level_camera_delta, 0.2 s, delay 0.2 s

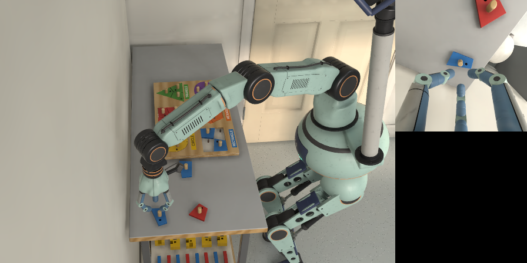R -118 1129 906, 0 100 0, 7 0 -100, 29, tips 0 -23 147, 20 12 147, -20 11 146. Base. Camera 1952, 1 67 74, 100 -1 0

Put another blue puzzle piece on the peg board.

R509532509500500500492t500504500i496498499m504498499 B500500500
